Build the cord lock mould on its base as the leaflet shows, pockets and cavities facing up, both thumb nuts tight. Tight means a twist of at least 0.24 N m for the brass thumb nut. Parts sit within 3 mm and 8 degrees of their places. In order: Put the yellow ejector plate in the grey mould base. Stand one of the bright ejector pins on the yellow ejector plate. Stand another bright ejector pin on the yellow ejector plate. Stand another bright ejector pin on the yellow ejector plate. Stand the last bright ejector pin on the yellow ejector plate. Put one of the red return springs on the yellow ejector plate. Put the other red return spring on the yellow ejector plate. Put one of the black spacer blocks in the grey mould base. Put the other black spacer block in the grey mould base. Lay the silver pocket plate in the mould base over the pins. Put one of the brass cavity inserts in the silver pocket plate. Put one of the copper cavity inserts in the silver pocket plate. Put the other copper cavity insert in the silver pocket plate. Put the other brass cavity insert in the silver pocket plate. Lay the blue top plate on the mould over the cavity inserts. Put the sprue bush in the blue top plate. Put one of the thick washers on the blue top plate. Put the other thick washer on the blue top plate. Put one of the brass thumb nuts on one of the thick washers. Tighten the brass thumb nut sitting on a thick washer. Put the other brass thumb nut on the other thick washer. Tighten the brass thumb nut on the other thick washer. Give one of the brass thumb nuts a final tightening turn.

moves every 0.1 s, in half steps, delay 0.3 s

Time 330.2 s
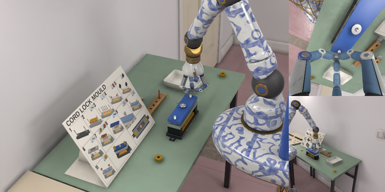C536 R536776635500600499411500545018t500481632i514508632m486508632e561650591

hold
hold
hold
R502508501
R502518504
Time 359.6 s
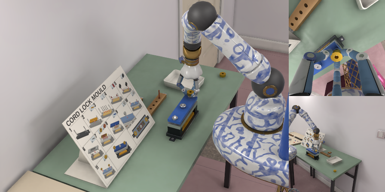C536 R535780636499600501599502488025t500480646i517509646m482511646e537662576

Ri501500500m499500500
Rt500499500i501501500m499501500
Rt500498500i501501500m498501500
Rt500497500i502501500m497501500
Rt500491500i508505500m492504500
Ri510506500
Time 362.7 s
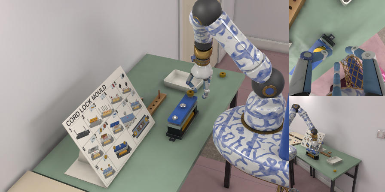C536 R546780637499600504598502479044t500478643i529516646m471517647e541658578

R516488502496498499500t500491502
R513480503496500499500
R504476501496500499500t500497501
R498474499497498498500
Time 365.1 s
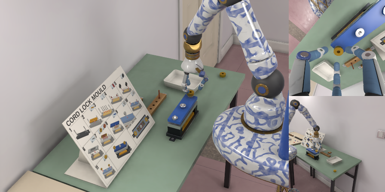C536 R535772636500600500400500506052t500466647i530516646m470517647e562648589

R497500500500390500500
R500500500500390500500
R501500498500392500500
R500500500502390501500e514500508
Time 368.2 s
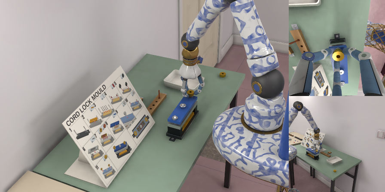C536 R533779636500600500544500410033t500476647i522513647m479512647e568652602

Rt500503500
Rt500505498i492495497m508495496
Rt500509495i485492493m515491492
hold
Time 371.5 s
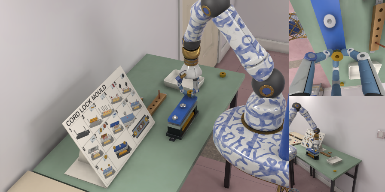C536 R535780636500600500475500597024t500481647i518511646m482506647e548655585

R492500504502618501500i487490493m523495489e462524470
R491500505502620501500e460528471
R493500505502620501500e463528473
R495500506502618501500e464530474
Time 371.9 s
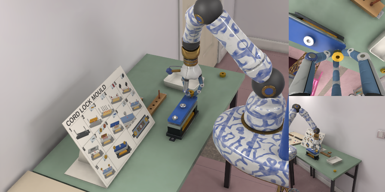C536 R534780636501600499568500574024t500483646i519512646m482508647e539660578

R495500506500620500500t500512494i485488492
R496500505500620500500
R499500504502610501500
R499500504502572501500
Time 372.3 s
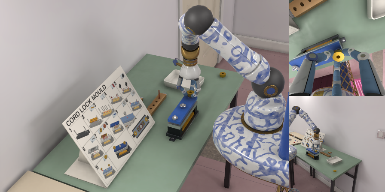C536 R534780636500600499600500493024t500484646i520512646m483510647e532666572

Ri482490491m519490489
R500500503500504500500
hold
Ri481491491m518489489
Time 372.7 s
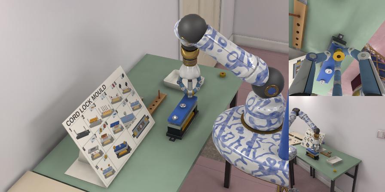C536 R533780636500600500583500444024t500484646i522511647m485511647e528670570

Rt500509496i485493494m514492493
Rt500503499i495498499m505497498
R500500503500496500500t500499500i501500500m500501500
Rt500499500i501500500m499501500
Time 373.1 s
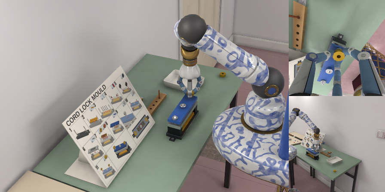C536 R533780636500600500582500443024t500484646i522512647m485511647e528670570

R502500501500488500500t500498500i502500500
R502500501500448500500t500498500i502500500m499501500e509490507
R502500501500406500500t500493500i505502500m495503499
R502500501501384498500t500491500i505504500m492505499
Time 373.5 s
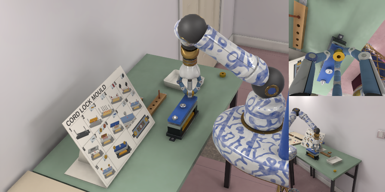C536 R533780636500600500583500445028t500482646i523513647m482512647e528670570

R502500501500382500500t500492500i503503499m493504498
R500500500500380500500i500501499m496501499
R500498500502382501500i497499499m499499500
R500498500500380500500i497499500m501499501
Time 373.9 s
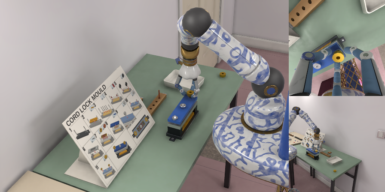C536 R534780637500600500599500511041t500474646i528515647m476515647e532666573

R500498500500382500500e528480522
R500498500500382500500
R501500498500382500500
R502500501500382500500
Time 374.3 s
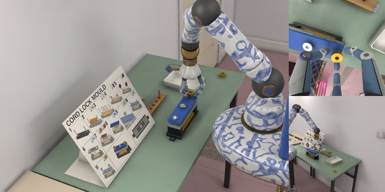C536 R533780636500600500555500584042t500472646i526515646m474515647e540659579

R502500501500382500500
R500498500500380500500
R500498500500382500500
R500498500500382500500
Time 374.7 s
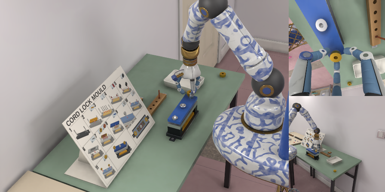C536 R534780636500600500460500592042t500472646i525515646m475515647e548655586

R500500500500382500500
R500500500500382500500e522494517
R502500501500384500500
R500500500501382498500
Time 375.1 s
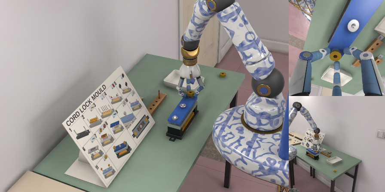C536 R533780636500600500404500527042t500472646i525515646m475515647e555653591

R500498500500382500500
R500498500500384500500
R502500501500384500500
R500500500500382500500
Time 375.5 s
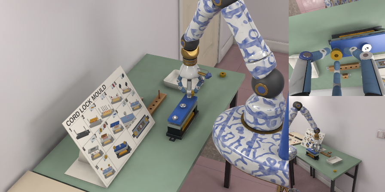C536 R533780636500600500412500452042t500472646i525515646m475515647e558652594

R500500500500382500500
R500498500500382500500e520500516
R501500498500390500500
R500500500500430500500
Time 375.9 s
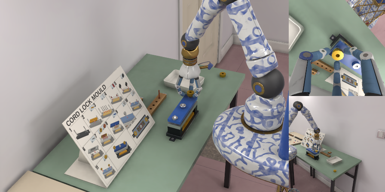C536 R533780636500600500492500400042t500472646i525515646m475515647e565651600

R502500501500476500500
hold
hold
Rt500502500i498499500m503498500
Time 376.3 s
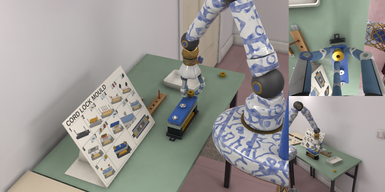C536 R533779637500600500543500410042t500472646i525515646m475515647e568652602

R500500500500502500500t500504500i496498500m505497500
R500500500500504500500i496498500
Rt500504500i496497500m505497499
R500498500500504500500t500504500i500499500m505497500
R498498499500510500500t500504500i501500500
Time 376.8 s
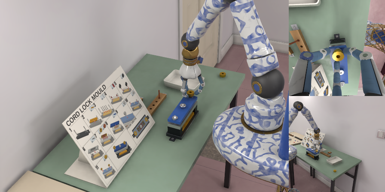C536 R534780636500600500543500410038t500473646i523514646m477513647e568652602

R498500499502548501500t500504500m499500500
R500500500502590501500t500504500m499500499
R500500500499610502500t500504501
R500500500499612502500t500502499i496498498m505497498
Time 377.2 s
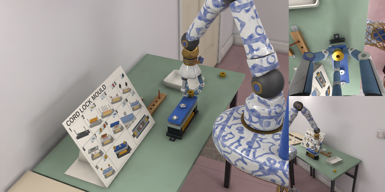C536 R534779636500600500539500408030t500478646i523513647m481511647e568652602

R501500498498612499500t500507496i488494495m512493495
R500502497498612499500t500513493i482491492m518490492e470502476
R500500497500614500500t500515493i482491492m516492492
R498500496500612500500m514493493
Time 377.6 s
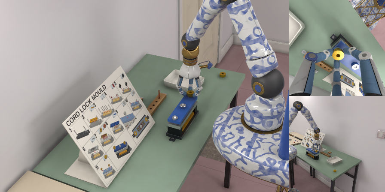C536 R533779637499600500466500406029t500480647i524513647m481510646e564651598

R498500496499612502500m514494493
R495500496499614502500i484492493
R495500496499614502500i485491493
R494500495500612500500
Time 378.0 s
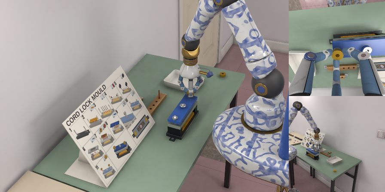C536 R534780637500600500404500472024t500480647i521511646m485506645e557652593

R492500497500614500500e467510474
R492500497499614502500e465512473
R491500498499612502500i488491494m517496492
R491500498499612502500
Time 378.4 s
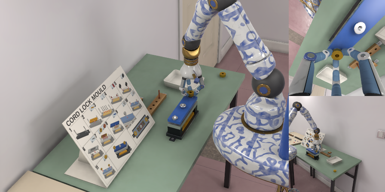C536 R535780637501600500415500553024t500479647i519511646m484506645e552653588

R490500500502614501500i490489494m518497492
R490500500502614501500
R489500501502614501500
R489500501500614503500i491488494m519496491
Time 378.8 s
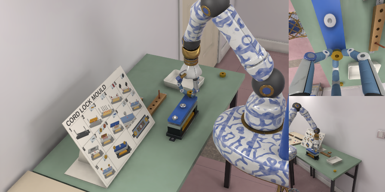C536 R535780636501600499483501599024t500479647i518512646m483506645e546656583

R490500503500614503500e463524473
R491500505499612502500
R491500505500614500500
R493500505502614501500i489487493
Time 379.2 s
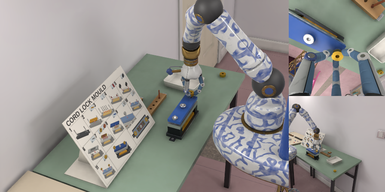C536 R535780636500600500563500578024t500481646i519512646m482507646e539660578

R493500505502614501500
R495500506500612500500t499512494i488486493m519492491e466534476
R496500505500612500500e466538476
R496500505500604500500
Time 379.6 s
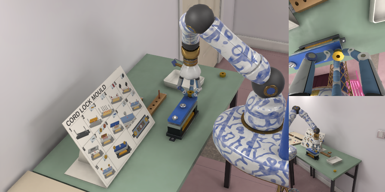C536 R534780636500600500600500505024t500482646i520512646m484509645e532665572

R499500504500566500500t499512494i484488492m516490491
R499500504500524500500
hold
R500500503502500501500i482490491m514489491
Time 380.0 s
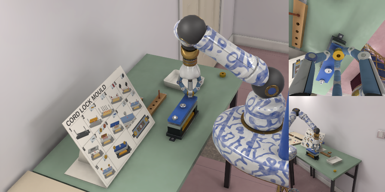C536 R533780636500600499579500438024t500482646i523510646m486510645e527671569

hold
hold
R500500503500498500500t500509496i487492495m511492494
R500500503500496500500t500503498i496497498m504498498
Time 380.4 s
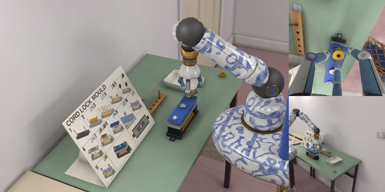C536 R533780636500600500571500430024t500482646i523511646m486510645e526672568

Rt500499500i501500500m500501500
R500500503500488500500t500499500i502500500m500501500
R500500503500450500500t500498500i502500500m499501500
R500502503500408500500t500498500i502500500m499501500
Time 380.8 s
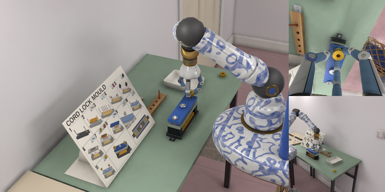C536 R534780636500600500572500430025t500482646i522512646m485509646e526672568

R502500501500388500500t500493500i505503500m495504500e527472521
R502500501500386500500t500492500m494505500
R503500500501388498500i502503500m495506499
R502500501500388500500i499501500m496503500
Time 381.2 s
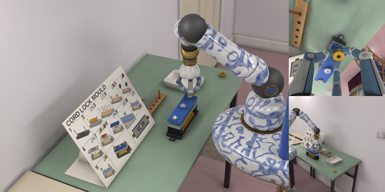C536 R533780636500600500595500470031t500479646i525512647m480510646e530667572

R500498500500386500500i497499500m499500500
R500498500500386500500i497499500
R501500498500388500500e528478522
R500500500500386500500
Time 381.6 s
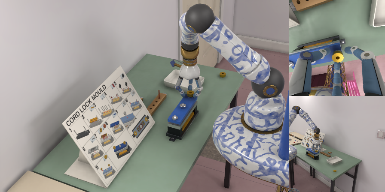C536 R534780636500600500586500551044t500472646i528515647m475516646e537661577

R500500500500386500500
R500498500500386500500
R500498500500388500500
R500500500500388500500
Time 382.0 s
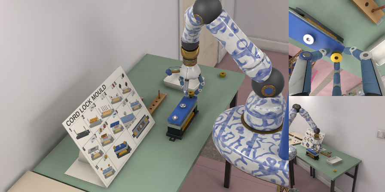C536 R534780636500600500529500596041t500472646i525514647m475515646e542658581

R502500501500386500500
R502500501500386500500e524492519
R500498500500386500500
R500500500500388500500
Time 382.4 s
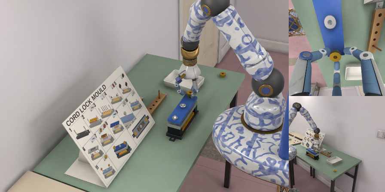C536 R533780636500600500448500586041t500472646i525514647m475515646e549654587

R500500500500388500500
R500500500501386498500
R500500500501386498500
R500500500500388500500
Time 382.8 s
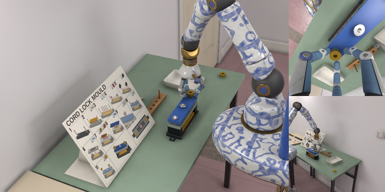C536 R533780636500600500400500507041t500472646i525514647m475515646e556652592

R502498501500388500500
R502498501500386500500
R501500498500388500500e519500515
R500500500500388500500
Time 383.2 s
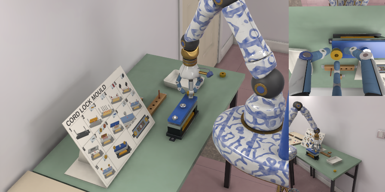C536 R533780636500600500429500430041t500472646i525514647m475515646e561652597

R500500500500386500500
R500500500500394500500
R500500500500434500500
hold
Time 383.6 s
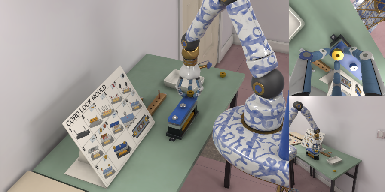C536 R533780636500600500505500400041t500472646i525514647m475515646e566652601

hold
hold
Rt500504500i496498500m503498500
R501500498500502500500
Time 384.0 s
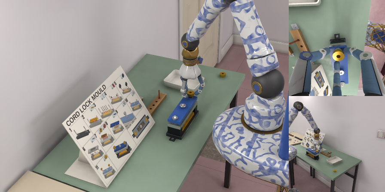C536 R533780636500600500544500410041t500472646i525515647m475515646e568652602

R501500498500504500500i496497500m503498500
R500498500t500504501i496497500m503498501
R499498502500502500500i499500500m503498501
R499500502500510500500t500504500m504498500
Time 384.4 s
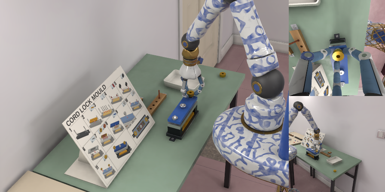C536 R534780636500600500542500409035t500475646i522513647m478513646e568652602

R500500500500550500500t500506500m505497500
R500500500500592500500t500506500m505497500
R500500500500614500500t500505500m505497500
R500500497500616500500t500503498i495497498m504498498
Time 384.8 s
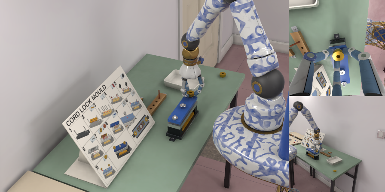C536 R534780637500600500527500404029t500480647i522513647m481511647e567652602

R500500497500616500500t500509495i487493494m509494494
R500502497500616500500t500515492i480490491m515491491e470502476
R500500497499616502500t500517492i480491491m515492491
R498498496499616502500
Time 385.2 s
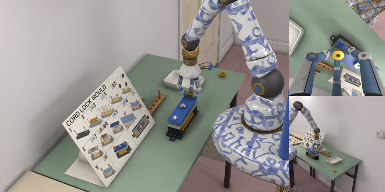C536 R534780637500600500455500411026t500480648i523512647m484509647e564652598

R495500496499616502500i482491492m515494492
R495500496500616500500t500516492i483490492
R494500495500616500500e467508474
R492500497499618502500e467510474
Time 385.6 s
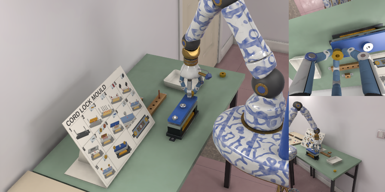C536 R534780637500600500403500477024t500480647i520511646m484507646e558652594

R492498497499618502500
R491500498499616502500i486490493m518496492
R490500500500616500500
R490498500502616501500i488489492m519497491
